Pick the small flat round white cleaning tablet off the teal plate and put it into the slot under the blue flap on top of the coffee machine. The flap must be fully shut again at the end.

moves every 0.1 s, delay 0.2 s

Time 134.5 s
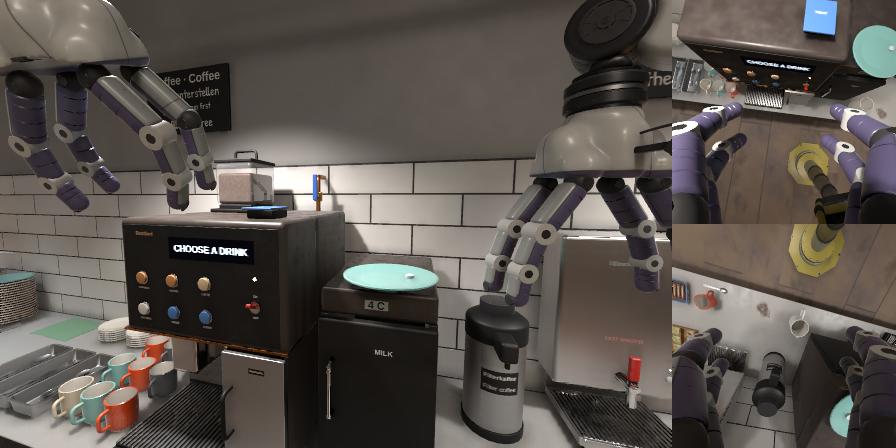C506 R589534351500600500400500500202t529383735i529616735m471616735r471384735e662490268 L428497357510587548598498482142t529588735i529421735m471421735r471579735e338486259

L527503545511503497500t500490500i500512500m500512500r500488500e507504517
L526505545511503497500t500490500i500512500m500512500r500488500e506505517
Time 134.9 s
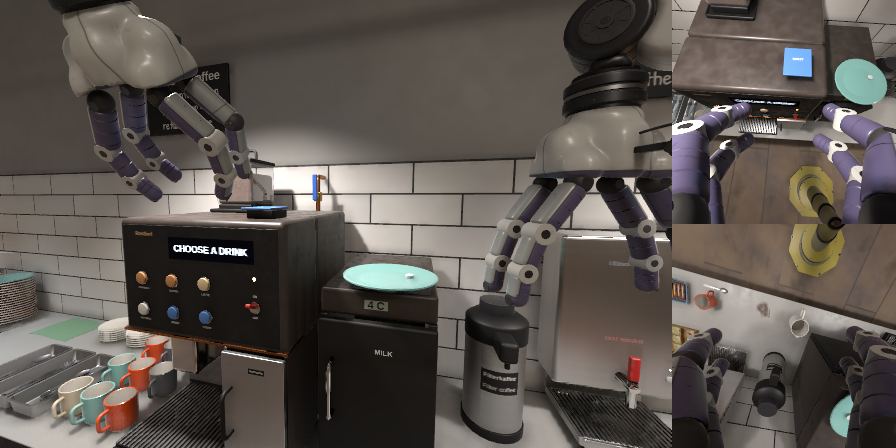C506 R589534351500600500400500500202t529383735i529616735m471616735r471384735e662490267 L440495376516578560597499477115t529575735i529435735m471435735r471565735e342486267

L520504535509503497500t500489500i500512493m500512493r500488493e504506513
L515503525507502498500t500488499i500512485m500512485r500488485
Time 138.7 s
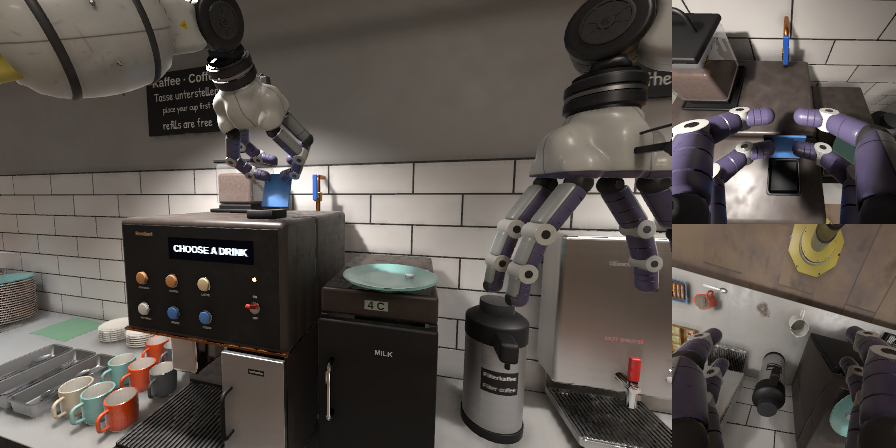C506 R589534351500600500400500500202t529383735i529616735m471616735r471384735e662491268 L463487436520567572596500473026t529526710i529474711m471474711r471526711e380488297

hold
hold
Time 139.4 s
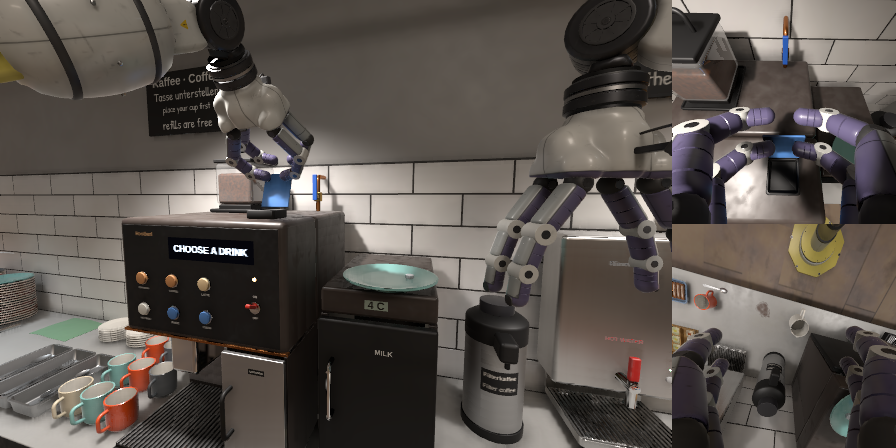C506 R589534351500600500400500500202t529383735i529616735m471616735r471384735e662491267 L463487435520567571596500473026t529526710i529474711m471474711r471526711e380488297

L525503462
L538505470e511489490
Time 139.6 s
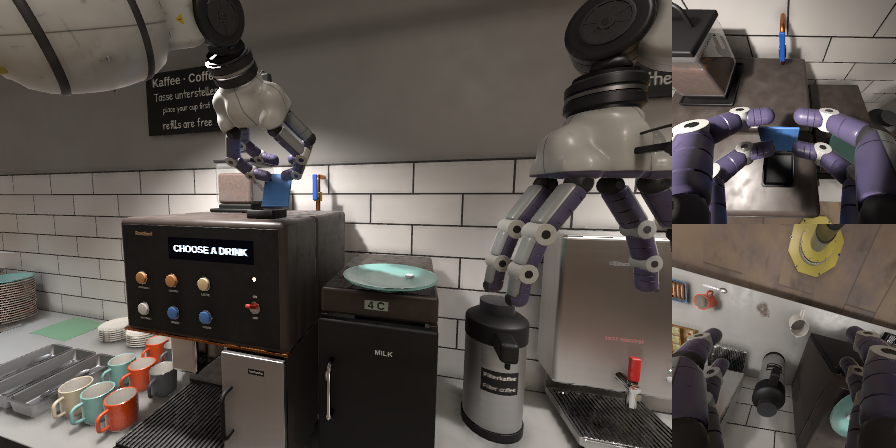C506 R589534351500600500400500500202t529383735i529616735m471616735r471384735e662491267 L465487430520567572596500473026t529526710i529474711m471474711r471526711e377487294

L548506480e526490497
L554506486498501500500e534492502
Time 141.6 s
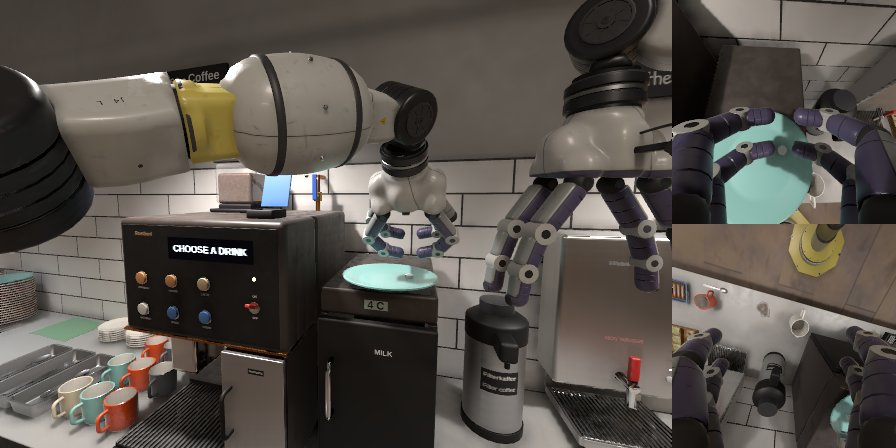C506 R589534351500600500400500500202t529383735i529616735m471616735r471384735e662490267 L544534422523576561596495471026t529526710i529474711m471474711r471526711e427496309

hold
L500500500
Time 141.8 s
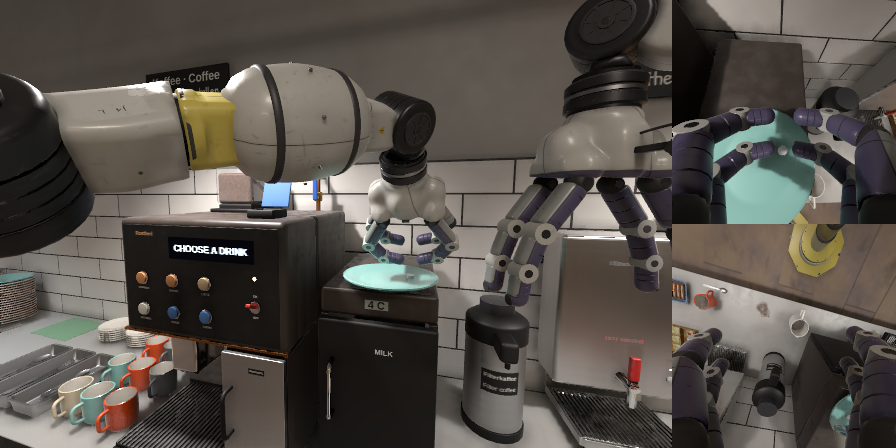C506 R589534351500600500400500500202t529383735i529616735m471616735r471384735e662490267 L544537422523576561596494471026t529526710i529474711m471474711r471526711e427496309

hold
hold
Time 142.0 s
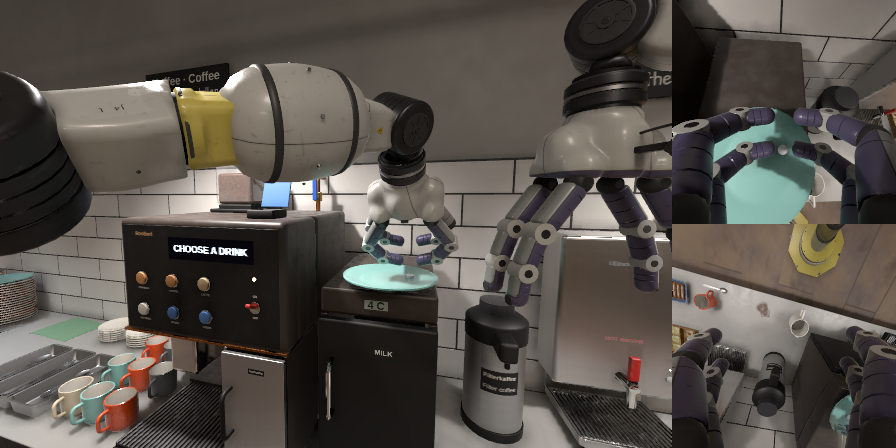C506 R589534351500600500400500500202t529383735i529616735m471616735r471384735e662490267 L544537422523576560596494471026t529526710i529474711m471474711r471526711e427496309

hold
L499500501
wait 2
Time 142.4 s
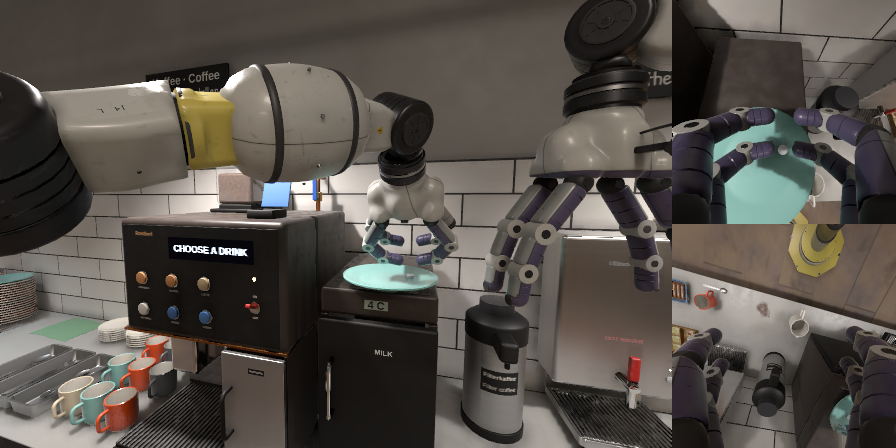C506 R589534351500600500400500500202t529383735i529616735m471616735r471384735e662491267 L544537422523577560596494471026t529526710i529474711m471474711r471526711e427496309

hold
L499505497
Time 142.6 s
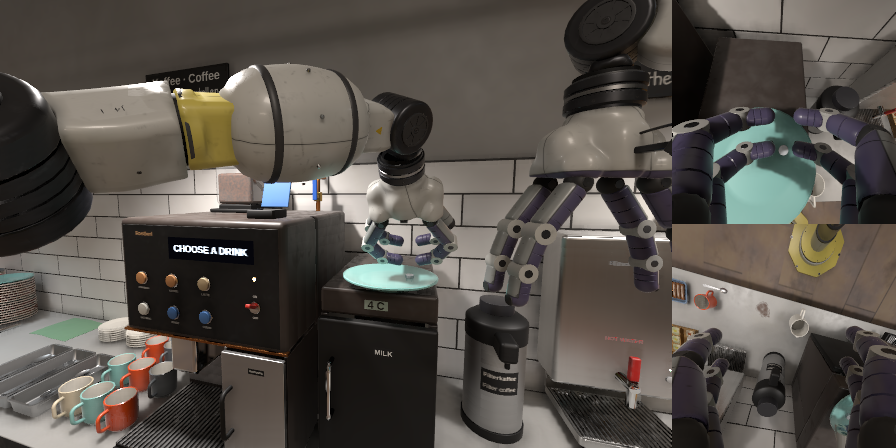C506 R589534351500600500400500500202t529383735i529616735m471616735r471384735e662491267 L543537422523577560596494471026t529526710i529474711m471474711r471526711e427496309

L499511495
L498513496501500501500
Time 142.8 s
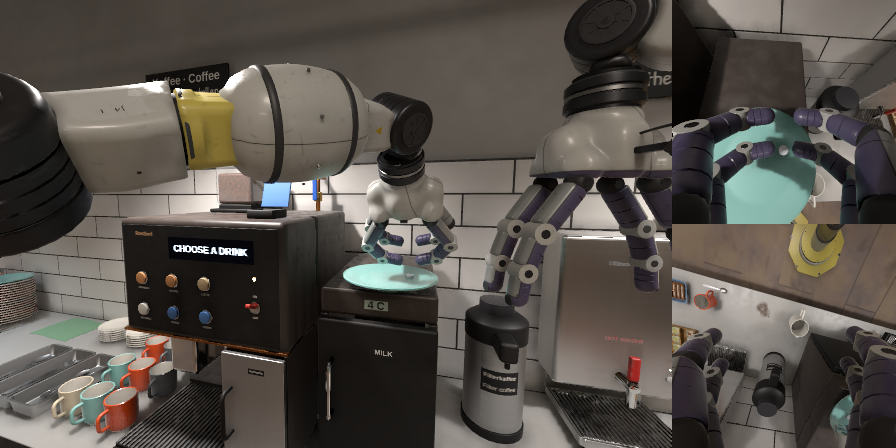C506 R589534351500600500400500500202t529383735i529616735m471616735r471384735e662491267 L543537422523577560596494471026t529526710i529474711m471474711r471526711e426496309

L499512496
L499510497
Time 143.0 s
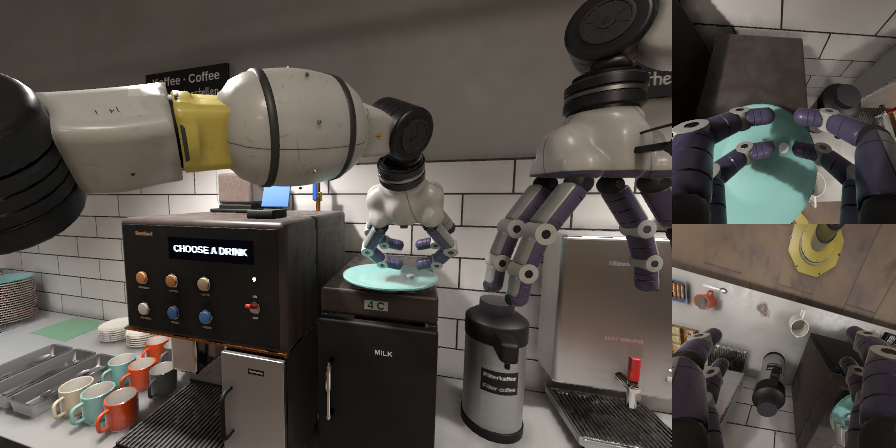C506 R589534351500600500400500500202t529383735i529616735m471616735r471384735e662491267 L543540421523576560596494471026t529526710i529474711m471474711r471526711e425496309

L499508499
L500505500
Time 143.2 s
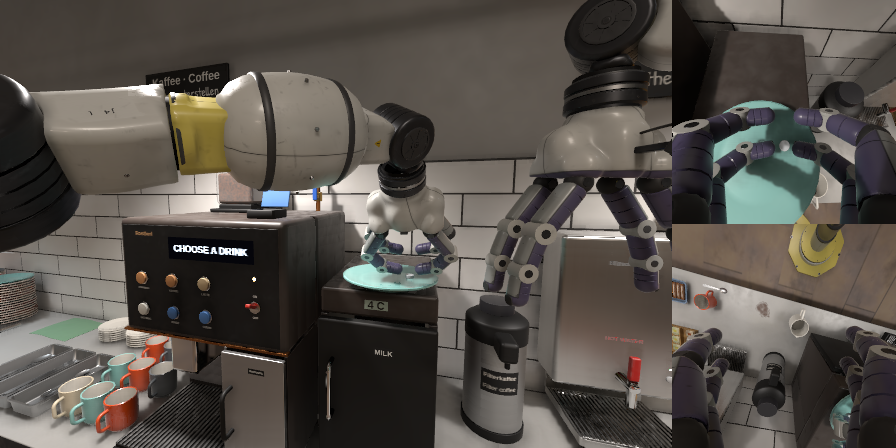C506 R589534351500600500400500500202t529383735i529616735m471616735r471384735e662491267 L543542420522576561596495471026t529526710i529474711m471474711r471526711e424496309

hold
hold
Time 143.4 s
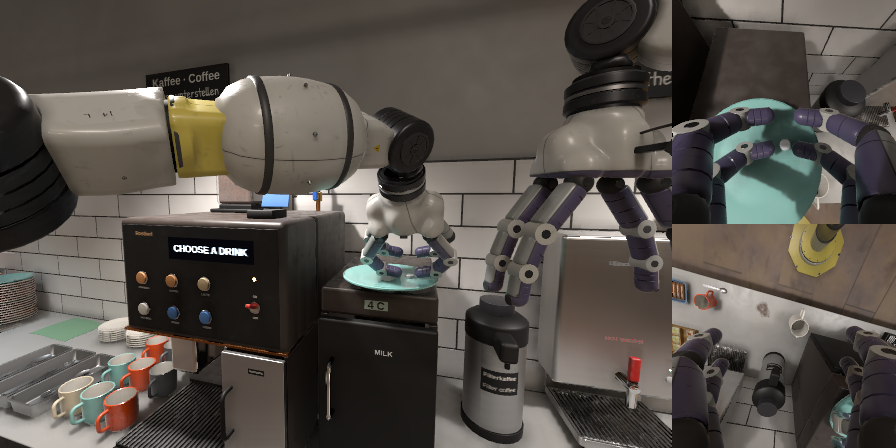C506 R589534351500600500400500500202t529383735i529616735m471616735r471384735e662491267 L543544420522576561596495471026t529526710i529474711m471474711r471526711e423496310

Lt500495500i500505500m500505500r500495500
hold
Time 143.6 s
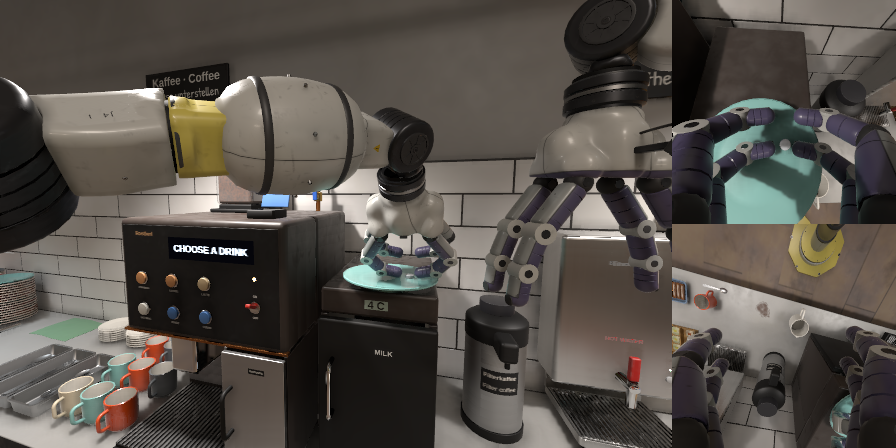C506 R589534351500600500400500500202t529383735i529616735m471616735r471384735e662490268 L543544420522576561596495471026t529526710i529474711m471474711r471526711e423496310

Lt500495500i500505500m500505500r500495500
Lt500497500i500505500m500505500r500495500
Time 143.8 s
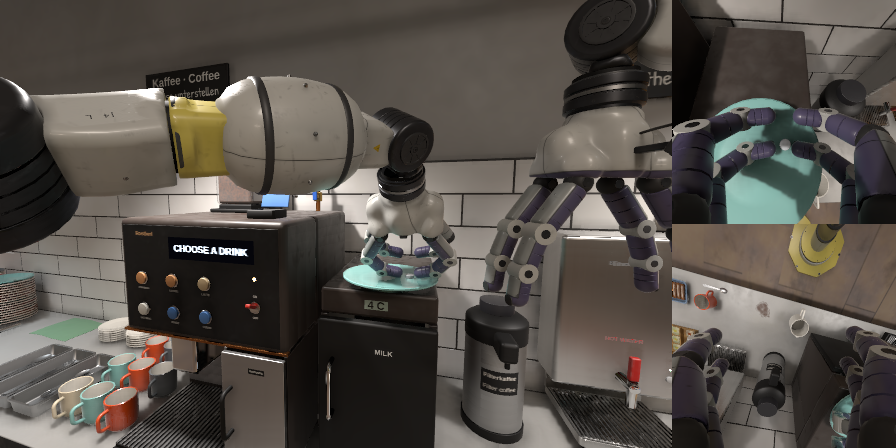C506 R589534351500600500400500500202t529383735i529616735m471616735r471384735e662490267 L543544420522576561596495471021t529523710i529476711m471476710r471524711e423496310

Lt500497500i500505500m500505500r500495500
Lt500497500i500505500m500505500r500495500
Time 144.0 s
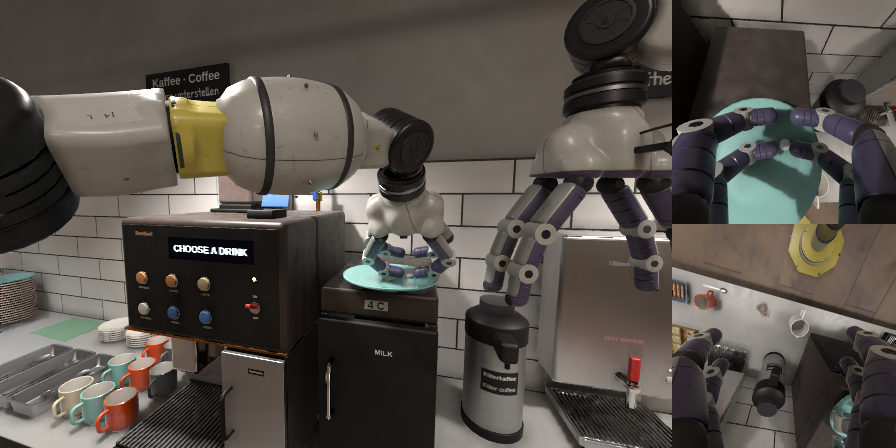C506 R589534351500600500400500500202t529383735i529616735m471616735r471384735e662491267 L543544420522576560596495471016t529521710i529479711m471479710r471521711e423496310

Lt500497500i500505499m500500501r500499499
Lt500496500i500505500
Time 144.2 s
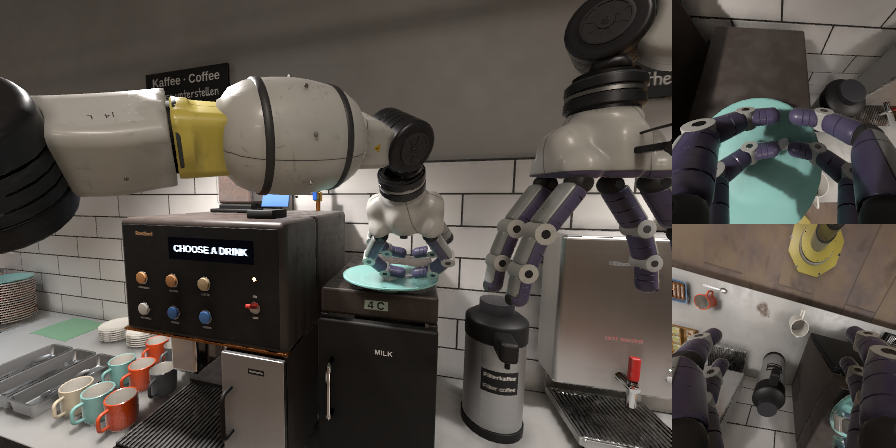C506 R589534351500600500400500500202t529383735i529616735m471616735r471384735e662491267 L543544420522576560596495471010t529519710i529483711m471482711r471519711e423496310

Lt500496500i500505500m500500499r500500499
L500501501t500496500i500505500
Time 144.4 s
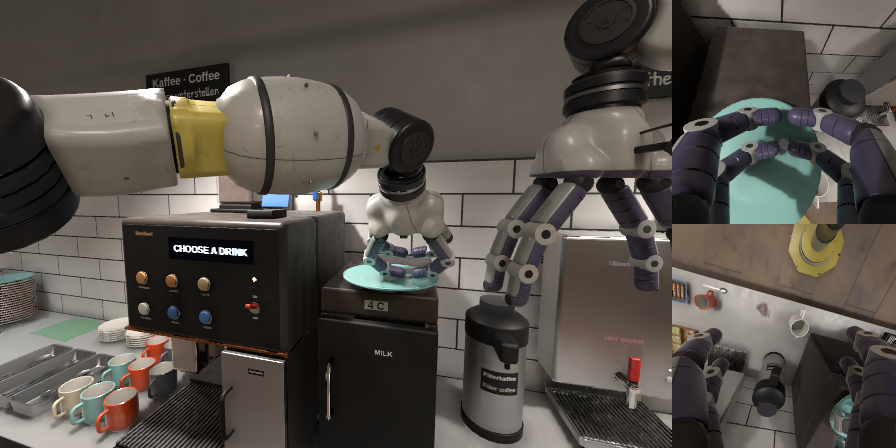C506 R589534351500600500400500500202t529383735i529616735m471616735r471384735e662490268 L543544420522576560596495471006t529517710i529485710m471482711r471519711e423496310

Lt500496500
Lt500496500
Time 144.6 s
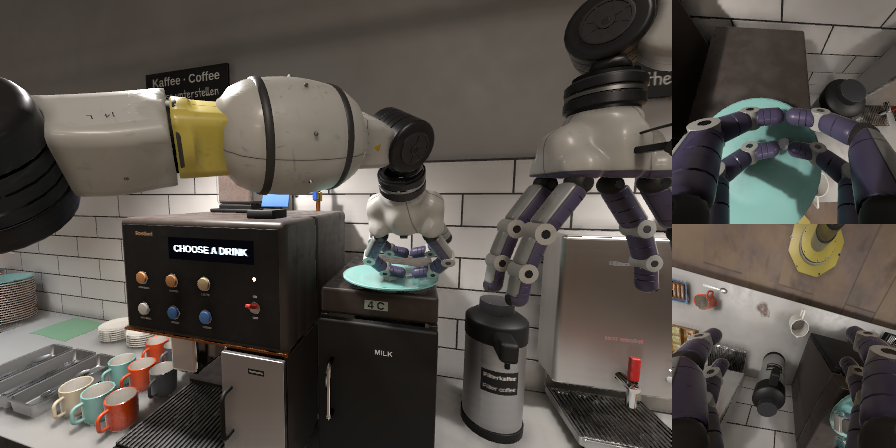C506 R589534351500600500400500500202t529383735i529616735m471616735r471384735e662490267 L543544420522576560596495471000t529514710i529489711m471481711r471519711e423496310

Lt500501499i500501499
Lt500500499i500503498m500502499r500497498
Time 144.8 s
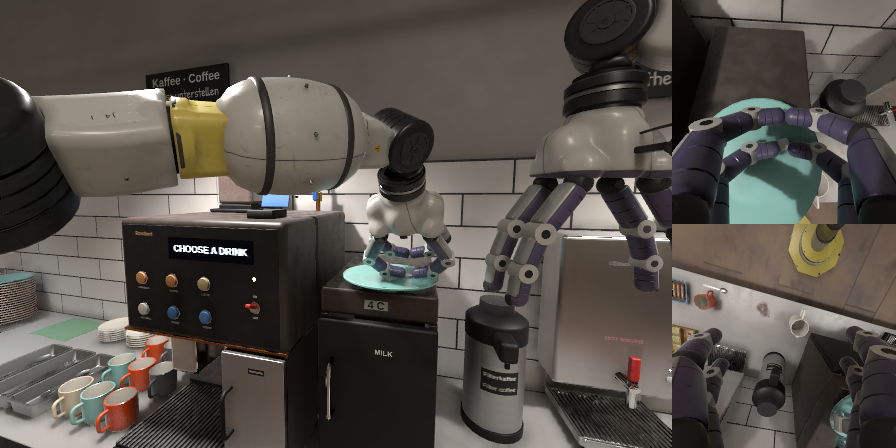C506 R589534351500600500400500500202t529383735i529616735m471616735r471384735e662491267 L543544420522576560596495471000t529512711i529490711m471482710r471519711e423496310

L500499500
L500495500
L500492500i500503499r500497499
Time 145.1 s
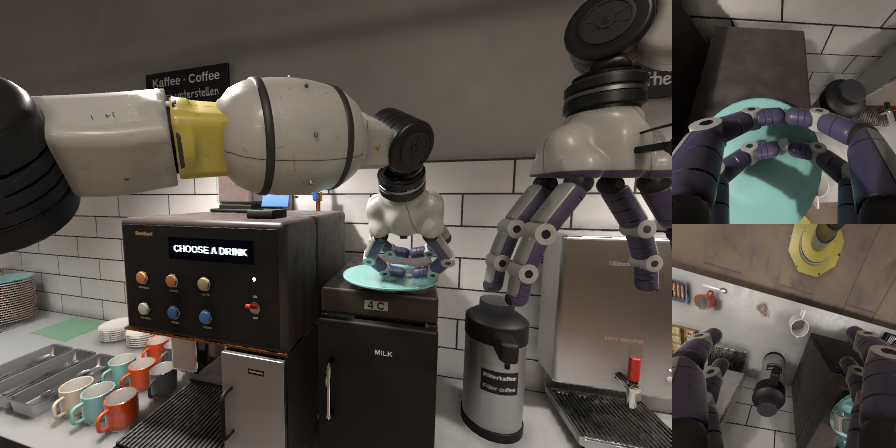C506 R589534351500600500400500500202t529383735i529616735m471616735r471384735e662491268 L543544420522576560596495471000t529513710i529490711m471482710r471519711e423496310

L500490500
L500488500
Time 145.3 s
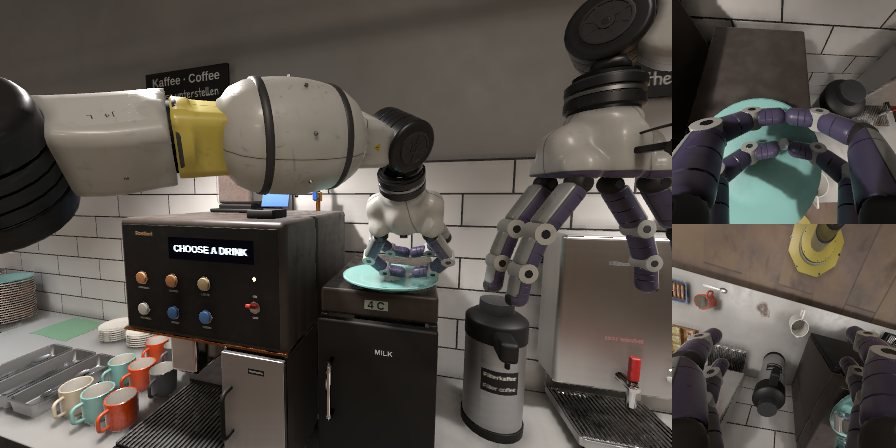C506 R589534351500600500400500500202t529383735i529616735m471616735r471384735e662490267 L543543420522576561596495471000t529513710i529490710m471481710r471519710e423496310

L500484500
L501486500
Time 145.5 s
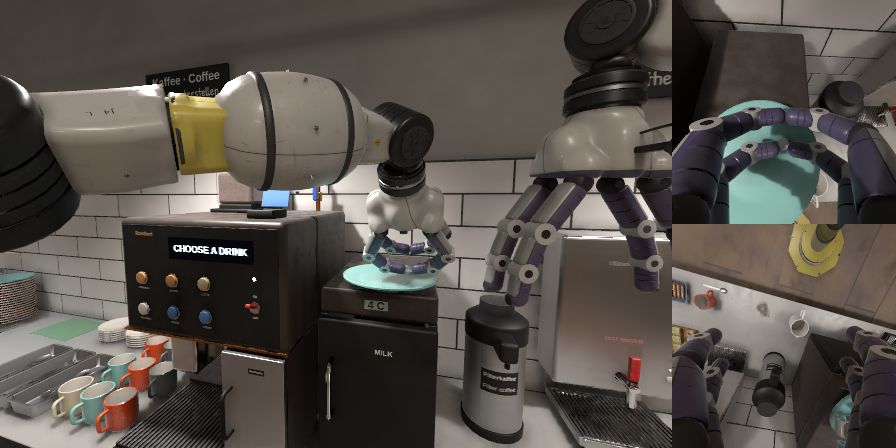C506 R589534351500600500400500500202t529383735i529616735m471616735r471384735e662490268 L543541420523576560596495471000t529513710i529491710m471481710r471519711e424496309

hold
hold
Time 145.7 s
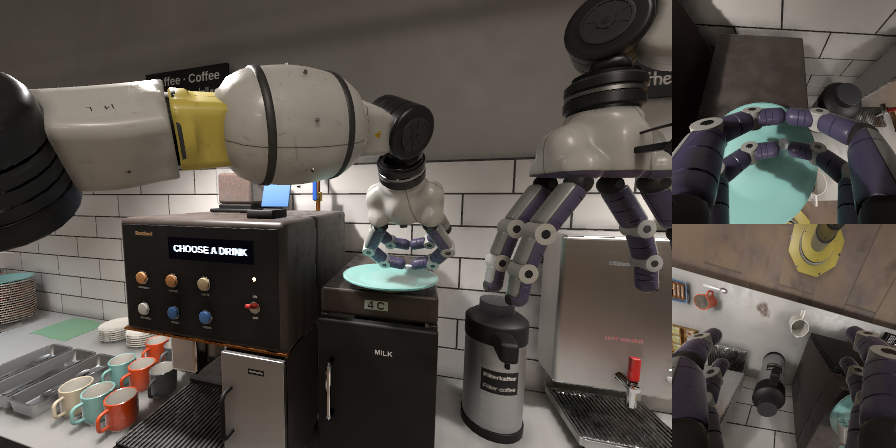C506 R589534351500600500400500500202t529383735i529616735m471616735r471384735e662490267 L543538420523576560596495471000t529513710i529491711m471481710r471519711e425495309

hold
L499500500
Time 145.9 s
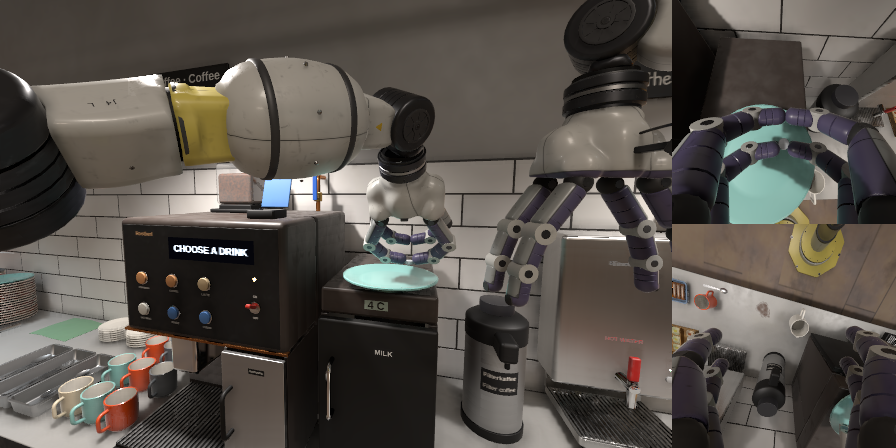C506 R589534351500600500400500500202t529383735i529616735m471616735r471384735e662490268 L543536420523577560596495471000t529513710i529491711m471481710r471519711e426495309

hold
hold
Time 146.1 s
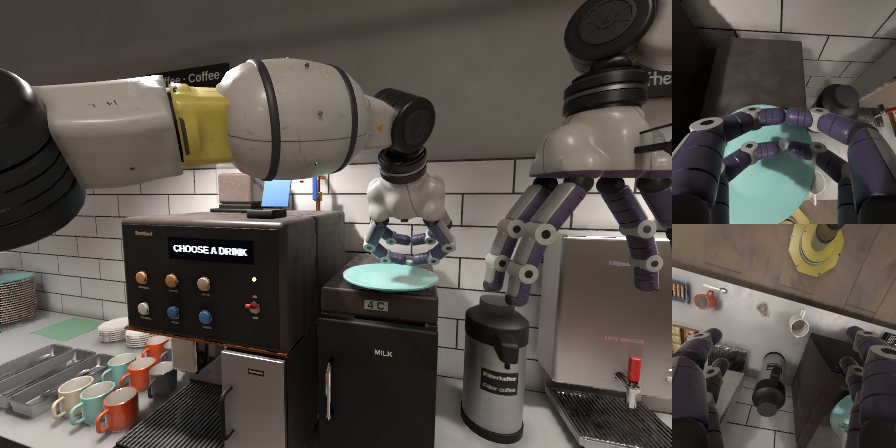C506 R589534351500600500400500500202t529383735i529616735m471616735r471384735e662490267 L543536420522576560596495471000t529513710i529491711m471481710r471519711e426495309

hold
L500493500501500500500
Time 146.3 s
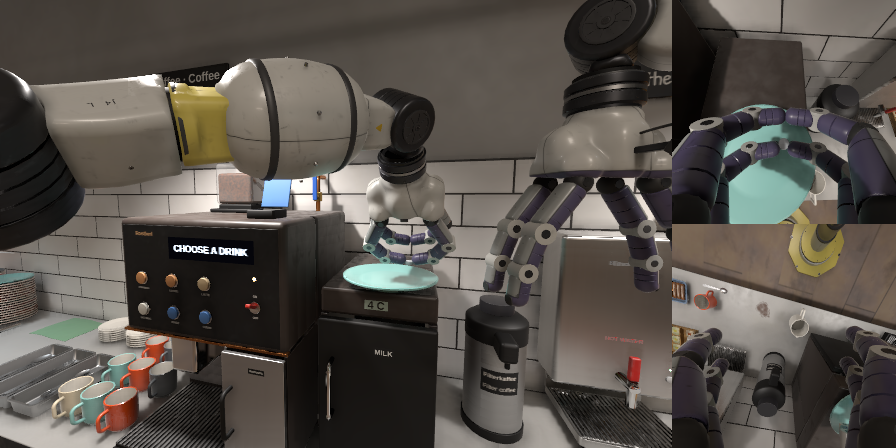C506 R589534351500600500400500500202t529383735i529616735m471616735r471384735e662490268 L543536420522576561596495471000t529513710i529491711m471481710r471519711e425495309

L499484498503500500500
L496471494505500500500
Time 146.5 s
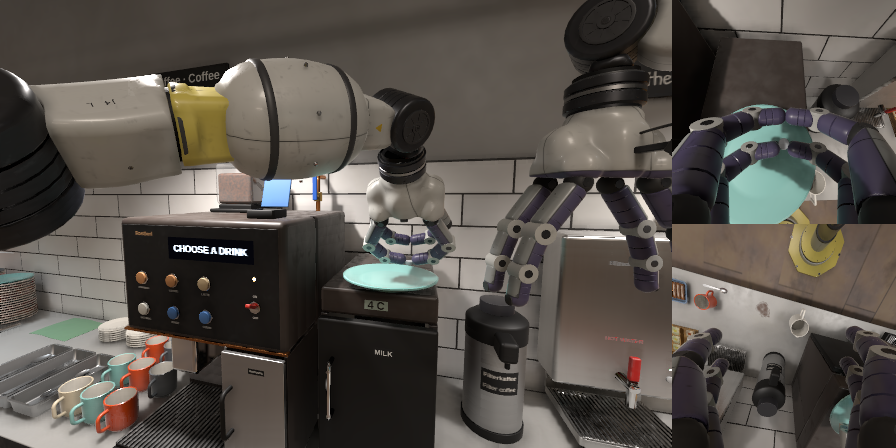C506 R589534351500600500400500500202t529383735i529616735m471616735r471384735e662490267 L543536420522576561596495471000t529513710i529491711m471481710r471519711e425495308

L493463490506500500500
L488456485505499501500t500499499e492479480
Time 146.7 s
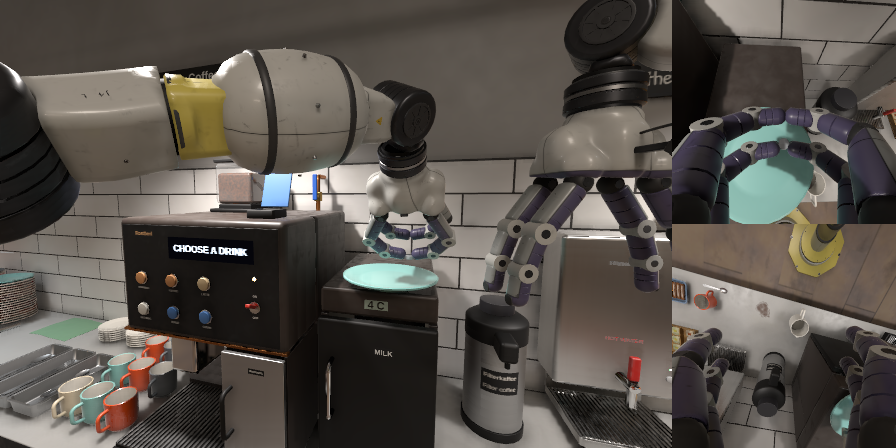C506 R589534351500600500400500500202t529383735i529616735m471616735r471384735e662490267 L542531419522575563596496471000t529513710i529491711m471481710r471519711e425494307

L485456481503499501500i500502498e490479479
L481456481503500500500e485481480
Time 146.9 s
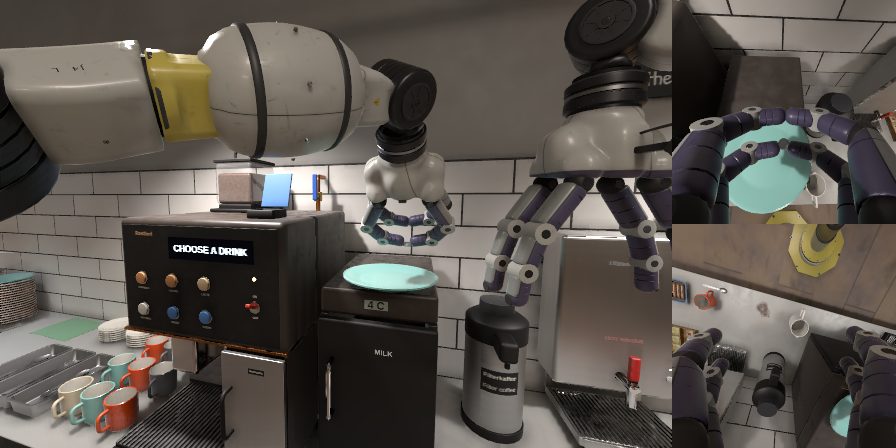C506 R589534351500600500400500500202t529383735i529616735m471616735r471384735e662491267 L540522417522571566596497471000t529513710i529491711m471481710r471519711e423490304

L476459483503500500500
L469463487i500502499
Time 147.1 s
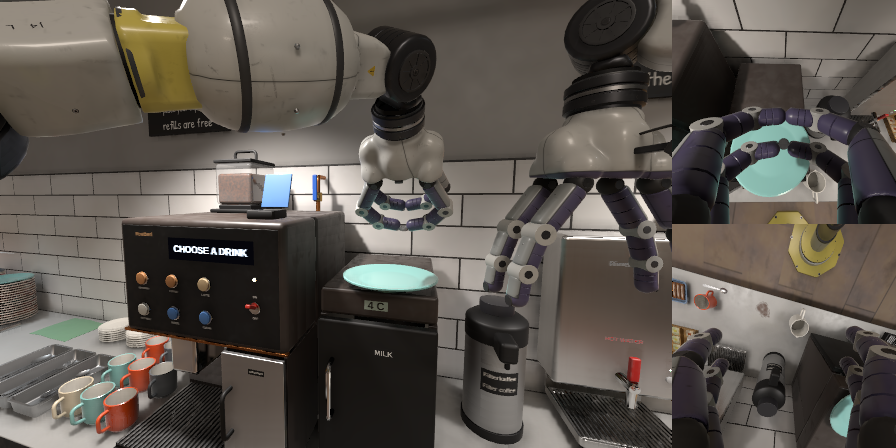C506 R589534351500600500400500500202t529383735i529616735m471616735r471384735e662491268 L537513413522570568596498471000t529513710i529491710m471481710r471519711e421486300

L462470491501499501500
L454480497
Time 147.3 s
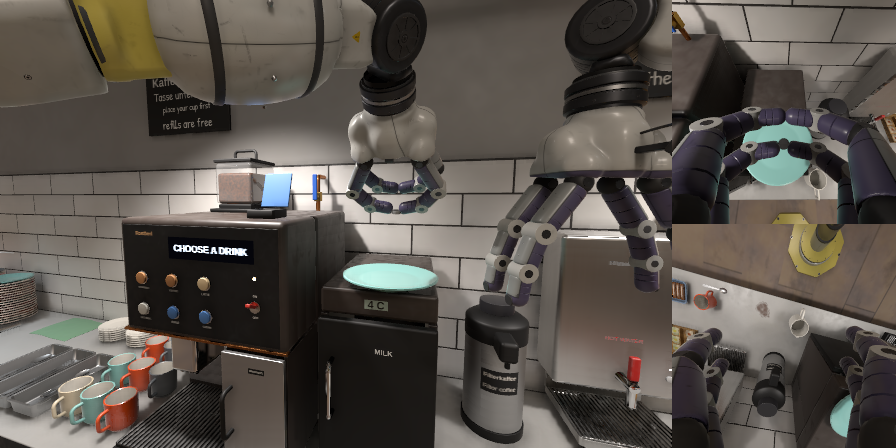C506 R589534351500600500400500500202t529383735i529616735m471616735r471384735e662491267 L531503409522568570596499471000t529513710i529491710m471481710r471519711e416482295

L450488501
L448495505e460500496
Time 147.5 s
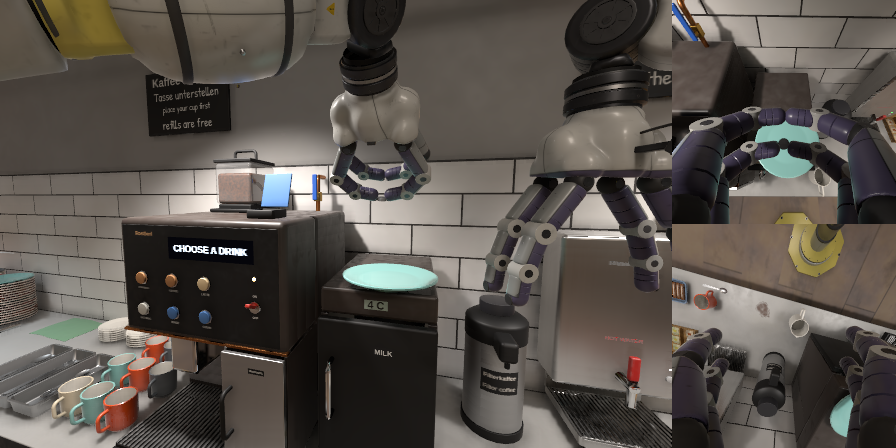C506 R589534351500600500400500500202t529383735i529616735m471616735r471384735e662491267 L522497407521567571596500472000t529513710i529491710m471481710r471519711e410479292

L447499507498499501500e461503497
L447500507497499501500e463505498
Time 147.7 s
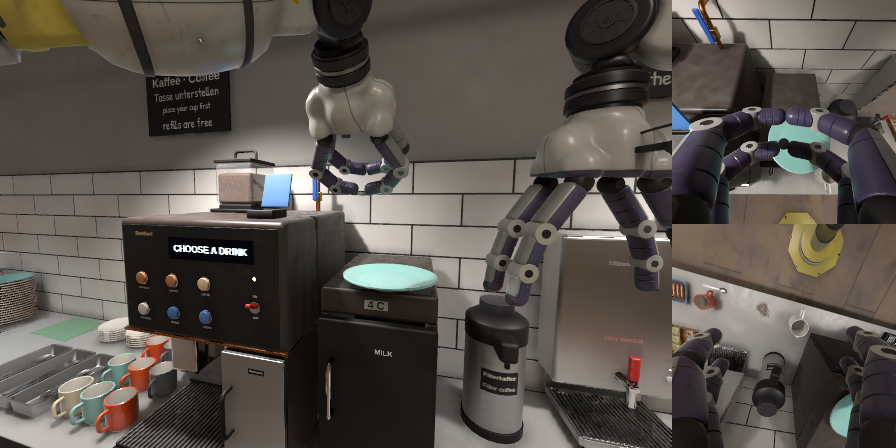C506 R589534351500600500400500500202t529383735i529616735m471616735r471384735e662491267 L511495407521567572596500472000t529513710i529491710m471481710r471519711e401479291

L448500507e465506498
L449500508e467508498
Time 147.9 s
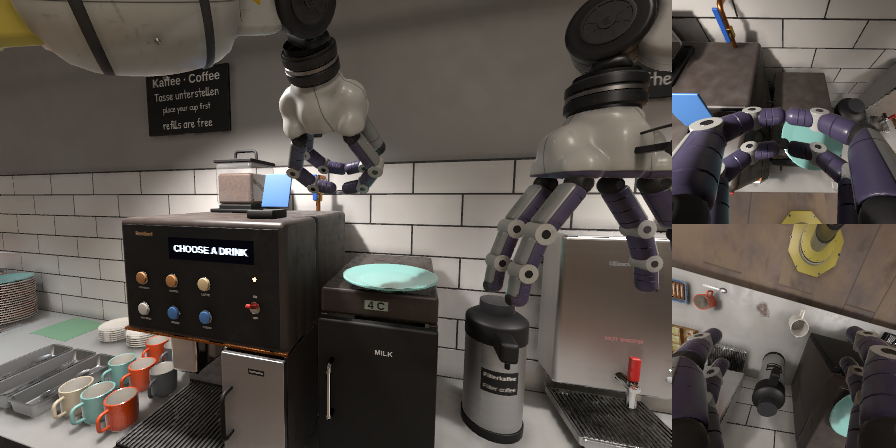C506 R589534351500600500400500500202t529383735i529616735m471616735r471384735e662491267 L500495409520567571596500472000t529513710i529491710m471481710r471519711e392479290

L451501509497499501500e471508498
L457502511e479508501
